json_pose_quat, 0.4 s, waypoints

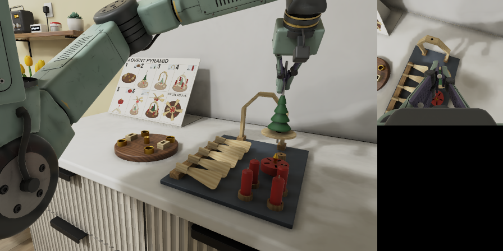R 708 -298 214, 56 9 -82, 16 -99 0, 4. Base. Camera 101 -291 268, 89 35 -28, 37 -93 2
{"arm": {"position": [0.708, -0.298, 0.214], "rotation": [0.024, -0.952, -0.078, -0.296], "gripper": 0.004}, "base": [0.000, 0.000, 0.000]}

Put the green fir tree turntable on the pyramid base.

{"arm": {"position": [0.695, -0.204, 0.221], "rotation": [0.035, -0.948, -0.116, -0.293], "gripper": 0.000}}
